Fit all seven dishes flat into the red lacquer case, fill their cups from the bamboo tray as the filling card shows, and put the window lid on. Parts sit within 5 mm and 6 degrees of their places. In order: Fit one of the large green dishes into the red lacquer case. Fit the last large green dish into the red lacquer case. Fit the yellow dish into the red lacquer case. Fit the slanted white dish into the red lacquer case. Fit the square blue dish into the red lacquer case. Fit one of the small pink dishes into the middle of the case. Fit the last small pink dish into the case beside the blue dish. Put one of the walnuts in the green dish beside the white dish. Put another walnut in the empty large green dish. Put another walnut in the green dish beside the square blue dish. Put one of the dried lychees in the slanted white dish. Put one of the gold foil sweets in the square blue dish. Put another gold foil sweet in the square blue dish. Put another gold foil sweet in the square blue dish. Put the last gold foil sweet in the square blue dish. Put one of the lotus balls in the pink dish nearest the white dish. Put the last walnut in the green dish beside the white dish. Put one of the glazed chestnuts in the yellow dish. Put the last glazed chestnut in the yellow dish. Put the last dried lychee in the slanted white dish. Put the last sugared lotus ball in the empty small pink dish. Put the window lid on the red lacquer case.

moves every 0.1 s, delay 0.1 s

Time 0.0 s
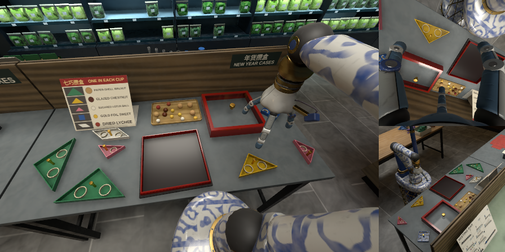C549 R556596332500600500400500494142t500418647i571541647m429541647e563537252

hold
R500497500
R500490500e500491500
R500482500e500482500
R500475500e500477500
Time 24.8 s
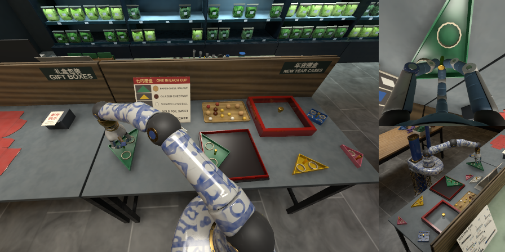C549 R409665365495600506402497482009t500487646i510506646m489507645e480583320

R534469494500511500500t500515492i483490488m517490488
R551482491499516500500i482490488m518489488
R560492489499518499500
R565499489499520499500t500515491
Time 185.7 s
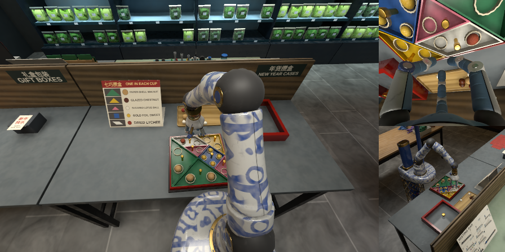C549 R503664386509598518426494567026t500479646i519511646m482511646e521551316

R471505554507487504500
R473506553505492503500
R475507548
R479506539
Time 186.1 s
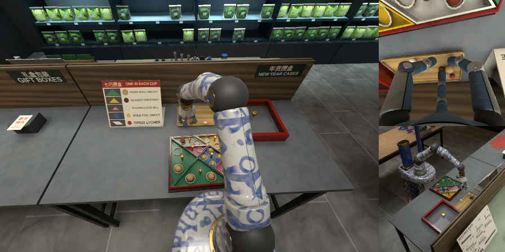C549 R492666407503597525418488556026t500479646i519511647m482511646e518564327

R485505528
R491503516
hold
hold
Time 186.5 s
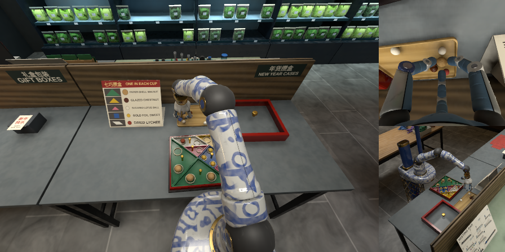C549 R487668415502597525418488556026t500479646i519511647m482511646e515571332

hold
hold
hold
R501508502499504500500t500499500m499500500
R501517504497507500500
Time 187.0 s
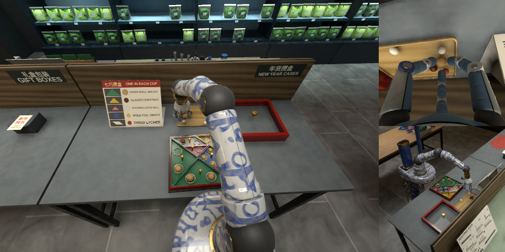C549 R487668415502597526418487556026t500479646i519511647m482511646e515572333

R501527505497509501500
R501529503497508501500
R500526501
R499519501
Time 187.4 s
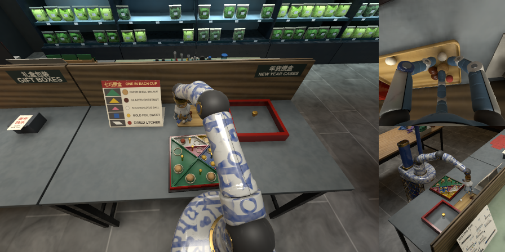C549 R488678416504598520425490566027t500478646i519511647m481511646e513581337

R500510500
hold
R500500500
hold
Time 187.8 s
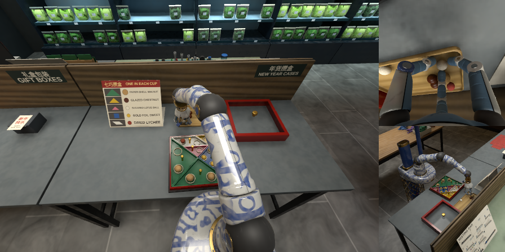C549 R488682416504598521425489566027t500478646i519511647m481511646e513582338

R500500500
hold
Rt500502500i497498499m502499500
Rt500504500i495497499m504498500
Ri495498500
Rt500504500m504498500
Rt500501500i498499499m502499499
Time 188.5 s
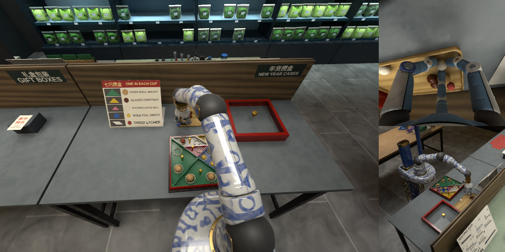C549 R488682416504598521425489566020t500481646i515509647m484509647e513582338

Rt500504498i494496496m507497496
Rt500507496i489494494m511494494
Rt500508496i489494494m511494494
Rm510494495
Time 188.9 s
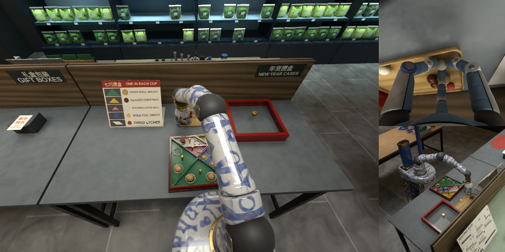C549 R488682416504598521425489566017t500483646i514508646m485508645e513582338

hold
hold
R500492500
R500483500
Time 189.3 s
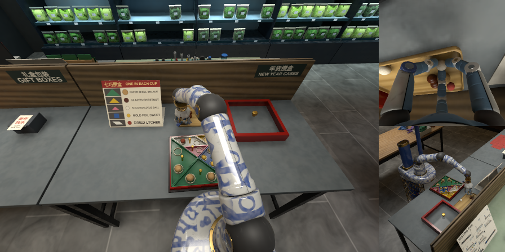C549 R488681416504598521425489566017t500483645i513508646m485508645e513582337

R501471498
R503463494500498500500
R509466480500489500500
R516476463500479500500
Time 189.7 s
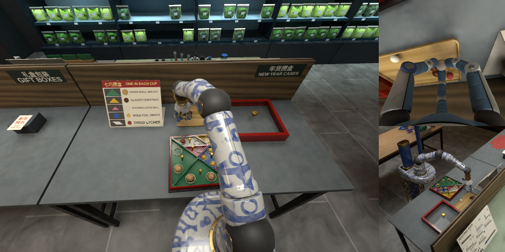C549 R489669413503598521422489561017t500483645i513508646m485508645e516571332

R522488451499472500500
R524495445499469499500
R525499444499468499500
R525500443498468500500
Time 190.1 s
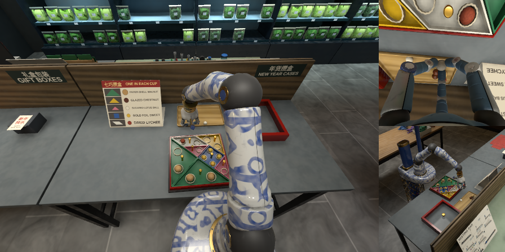C549 R498665392495597522403489523016t500483645i513508646m485508645e529554320

R525500442498468500500
R525502444499468500500
R521510451499472500500
R517518462498478500500
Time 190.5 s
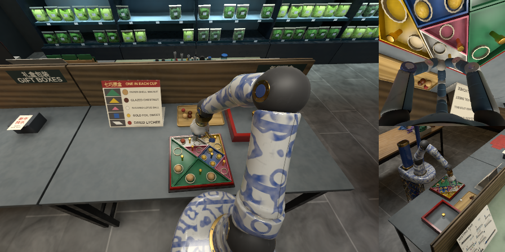C549 R507667369486597518402490481016t500483645i513508646m485508645e542546310

R509522479498487500500
R504520491499494500500
R501512498
hold
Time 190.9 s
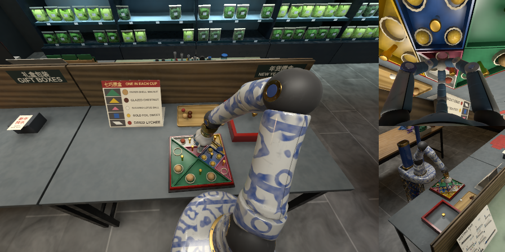C549 R510674363484598515406490469016t500483645i513508646m485508645e545548312

hold
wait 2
R500501499
R500503499
R499505499499500500500
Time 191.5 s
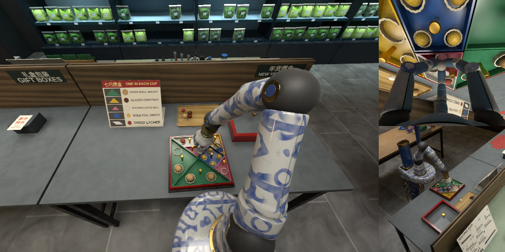C549 R510675363484598514405490469016t500483645i513508646m485508645e545548312

R499505499
R500505499
R500505499
R500504499
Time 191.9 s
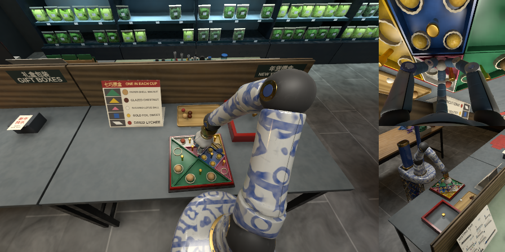C549 R510677363484598514406489469016t500483645i513508646m485508645e545550314

R500502500
hold
hold
R500500500t500504498i495497498m505497498
Rt500501500i499500500m501500500
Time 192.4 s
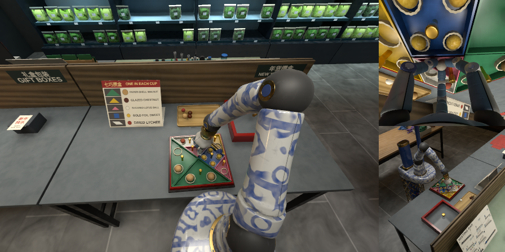C549 R510678363484598514405489469017t500483645i514508646m485508645e545550314

Rt500499500i501500500m499500500
Rt500498500i502501500m499501500
Rt500498500i502501500m498501500
Ri502501500
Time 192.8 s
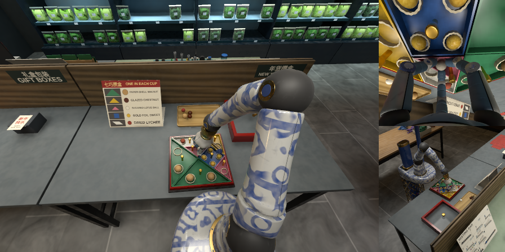C549 R510678363484598514405489469021t500481646i515509646m483509646e545550314

hold
Rt500498500
R500496500
R500488500
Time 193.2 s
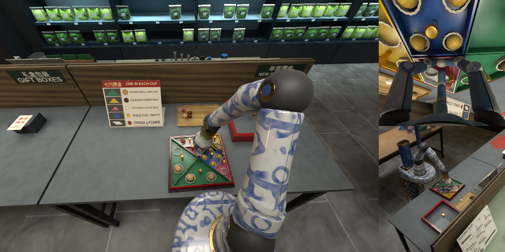C549 R510677363485598514406489469023t500479646i516509646m483509646e545550314

R501478502i502501500
R501467507m499501500
R502469521500499499500t500499501i503502501
R504481541499498499500m498501501
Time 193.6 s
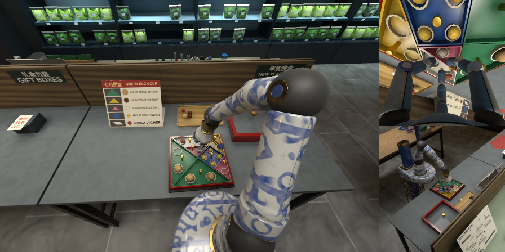C549 R510666367485598514406490469026t500478646i518510646m482510646e547546309

R506494556498497499500
R508501561499497499500m499501500
R508502561500497498500
R507502561500497498500
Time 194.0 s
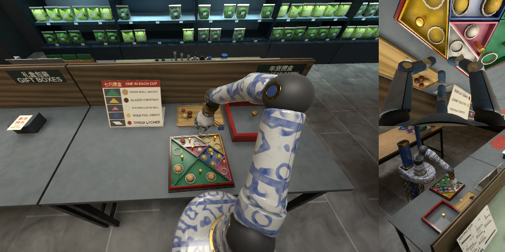C549 R513665390486598511407491465028t500477647i519511647m481511646e550558322

R506503559500497498500
R506503553500497499500
R505502542501498499500
R503502530501498499500
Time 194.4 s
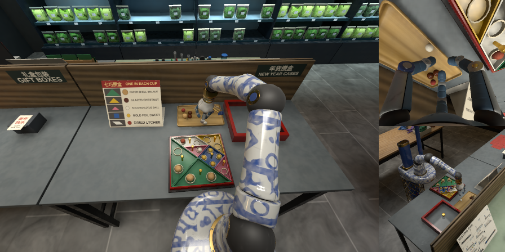C549 R515666412487599508408491461028t500477647i519511647m481511646e547574334

R501501518
hold
hold
R500500500
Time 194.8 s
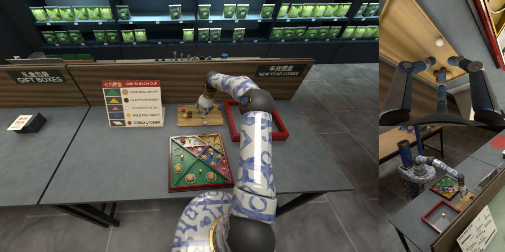C549 R516666416488599509409492460028t500477647i519511647m481511646e546578337

hold
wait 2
B500503500
B500512500
B499524500
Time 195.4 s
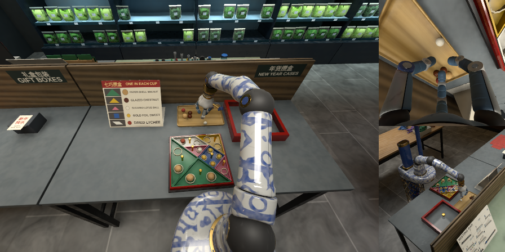C549 R516666417488599509409492460028t500477647i519511647m481511646e544578337

B499534500
B499541500
B499545500
B499545500
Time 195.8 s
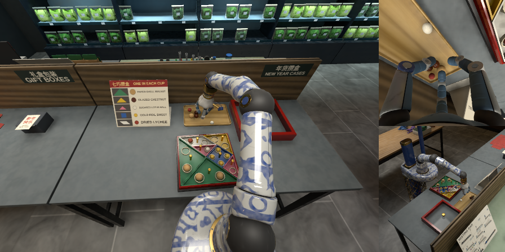C549 R516666416488599509409492460028t500477647i519511647m481511646e543578337

B499539500
B499530500
B499518500
hold
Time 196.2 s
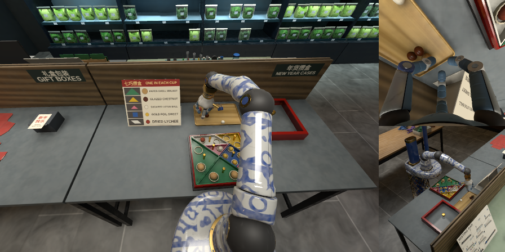C549 R516666417488599509409492460028t500477647i519511647m481511646e546578337

hold
hold
hold
R500500506
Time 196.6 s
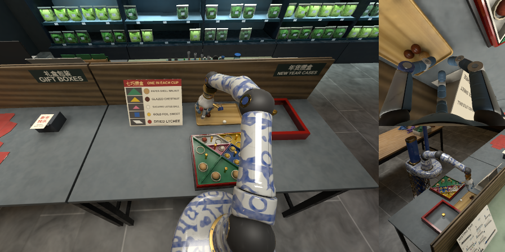C549 R516666417488599509409492460028t500477647i519511647m481511646e546578337

R500500513500499500500
R499501522499498499500
R498500528
R499501526500499499500
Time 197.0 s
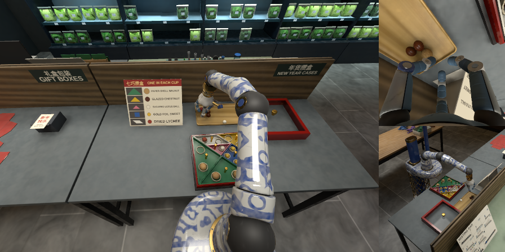C549 R516666423488599508409492458028t500477647i519511647m481511646e541588342

R500501518500499499500
R500500509
hold
R500499501501500500500
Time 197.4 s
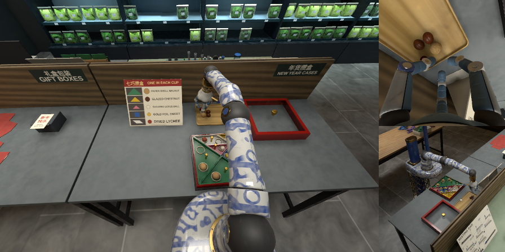C549 R515666429489599507410493457028t500477647i519511647m481511646e535597345

hold
hold
R502505501501500497500t500497500i503502500m498501500
R504510502501500493500t500495500i504503500m496503500
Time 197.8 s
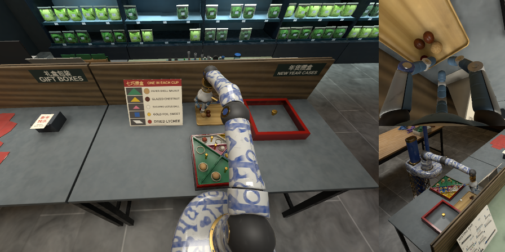C549 R515666430489599508410493457029t500477647i519511647m481511646e536597345

R506518503502501488500i504502500
R507523504503501486500
R505523503502500489500
R502521501501500494500
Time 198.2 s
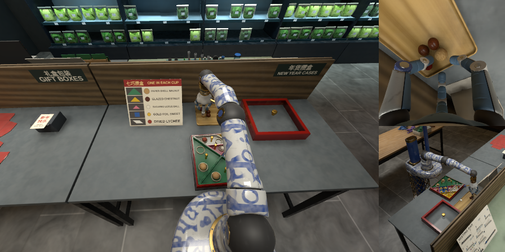C549 R519674431505599511410509458038t500473647i523513647m477514646e531600346

R501517501
R501513500
R500507500
hold
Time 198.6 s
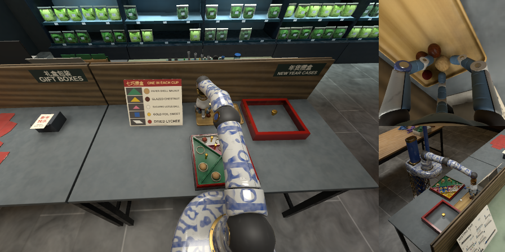C549 R519681431508599511410512458038t500473647i524514647m477514646e530603346

hold
hold
R500500500
hold
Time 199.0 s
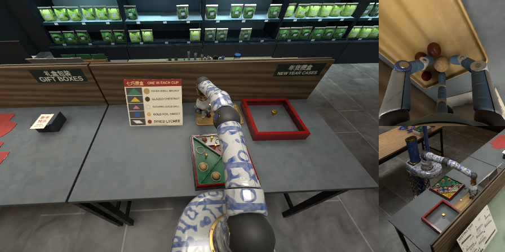C549 R519681431508599511410512458038t500473647i524514647m477514646e530603346

hold
Rt500505500i495498500m503497500
hold
Rt500505500i495497500m503498500
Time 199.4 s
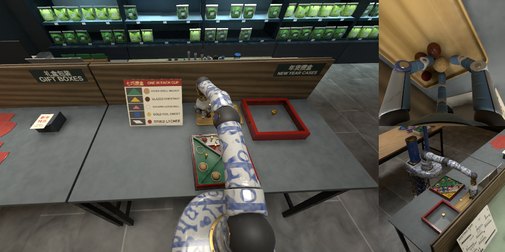C549 R519681431508599511410512458034t500475647i522513647m478513646e530603346

Rt500501500i499499500m501500500
Rt500504498i496497498m504498498
Rt500507497i492495496m508495496
hold
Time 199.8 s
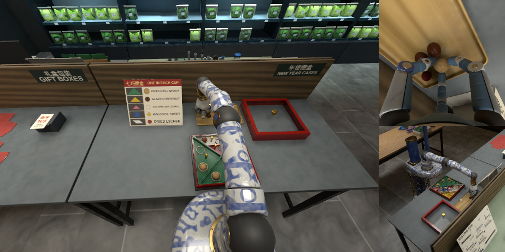C549 R519681431508599511410512458028t500478646i519511646m480512646e530603346

Ri492495496m508495497
hold
hold
R500492500i493496497
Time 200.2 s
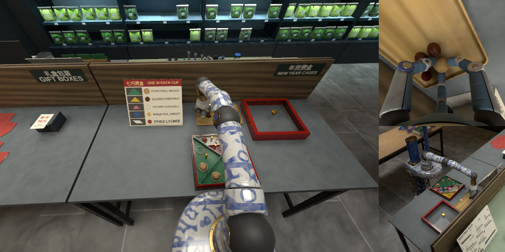C549 R519681431508599511410512458028t500478646i518511646m480511646e530603346

R500482500
R500470499
R500463496
R498465482500502500500
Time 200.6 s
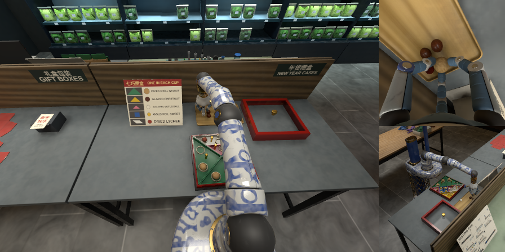C549 R519671431508599511410512458028t500478646i518511646m480511646e530597345

R496472466499504501500
R495484450498506501500t500508497i491494496m509495496
R494494441498506501500t500509497i490494496m511494496
R494500438498507502500t500510496i489493495m511494495
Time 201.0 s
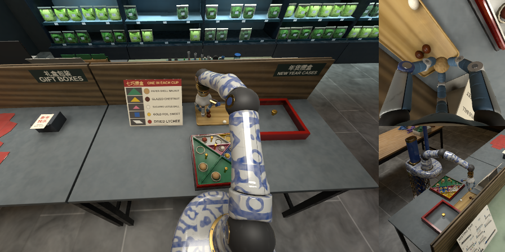C549 R517663413508599510407511465027t500478646i518511646m480511646e536572334

R494500437498507502500
R493500438497507502500e505464470
R492501438497507502500e503468470
R493501438497507502500
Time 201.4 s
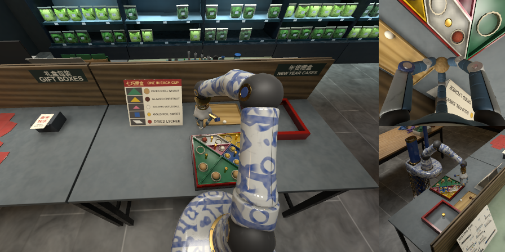C549 R514663387507599508404509474027t500479646i518511646m480511646e538555321

R493503439497507501500
R494511449497505501500
R495521460498504501500
R497525477498503501500
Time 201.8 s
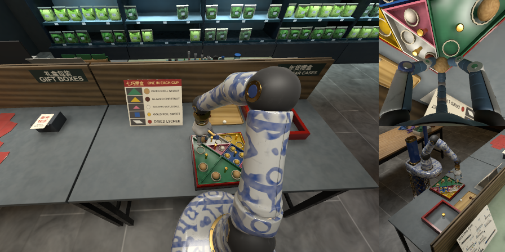C549 R512668366506600506402507481027t500479646i518511646m480511646e536547312

R498520491
R499512498
hold
hold
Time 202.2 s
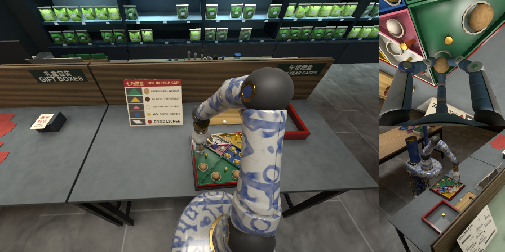C549 R511674363506600504402506483027t500479646i518511646m480511646e535549315

hold
hold
R500501500
R500503501
R500504501
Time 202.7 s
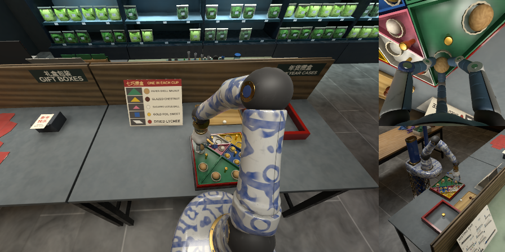C549 R511674363506600504402506483027t500479646i518511646m480511646e535550315

R500504500
R500505499
R500505500
R500505500
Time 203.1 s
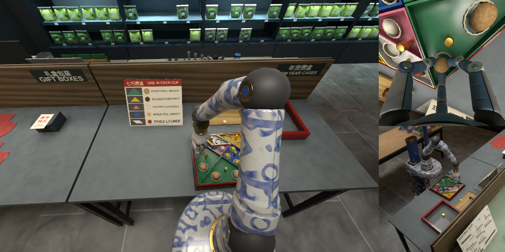C549 R511676363506600504402506483027t500479646i518511646m480511646e534551316

R500504500
R500503500
hold
hold
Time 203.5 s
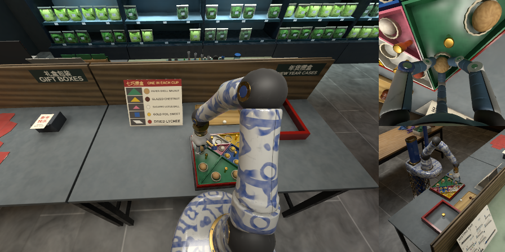C549 R511678363506600504402506483027t500479646i518511646m480511646e534551317

hold
Rt500505498i495496498m506496498
Rt500500501i499500500m501500500
Rt500499500i501500500m499500500
Rt500499500i501501500m499501500
Rt500498499i502501499m498501499
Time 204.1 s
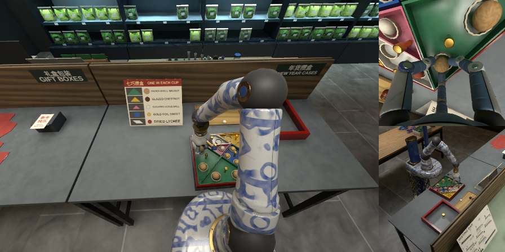C549 R511678363506600504402506483030t500477647i519512646m479512646e534551317

hold
Rt500498500i502501500m499501500
Ri502501501
R500496500t500499500i502501501
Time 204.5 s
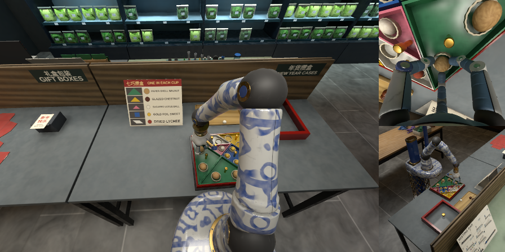C549 R511678363506600504402506483034t500475646i521513646m478513646e534551317

R500489500t500499500
R501478503500501501500
R502467508500504501500i501500500
R506470521500513501500
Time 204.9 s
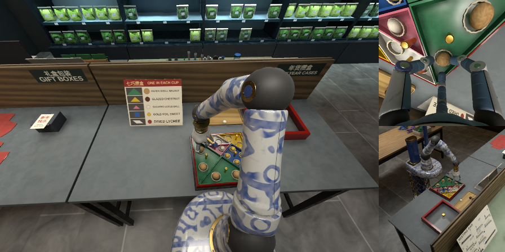C549 R512669365505600505401506485036t500474646i522513647m478513646e536548313

R510483540500523502500
R514495555500531503500
R515501560500534504500m499500500
R514502559501534503500
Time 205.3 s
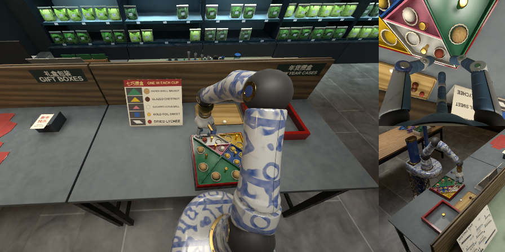C549 R516665384502600502403502524036t500474646i523513647m477513646e538555321

R515503560502534503500
R515504560503534502500
R515504559504534502500
R513503557504533502500
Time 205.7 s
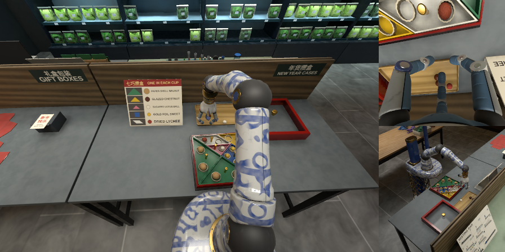C549 R522666409500600503426498567037t500474646i523513647m477513646e536571334

R512503552504530502500
R510503542503524501500
R507502530503517500500
R504501518502510500500
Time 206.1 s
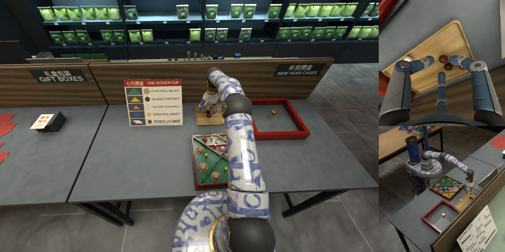C549 R527667427500600506454495589037t500474646i523513647m477513646e533590343

hold
R500500502501501500500
hold
R500500501
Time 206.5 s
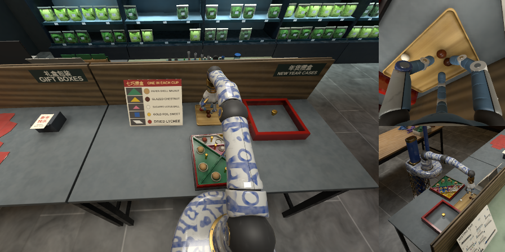C549 R527667429500600507457494590037t500474646i523513647m477513646e533593344

hold
R500500500
hold
hold
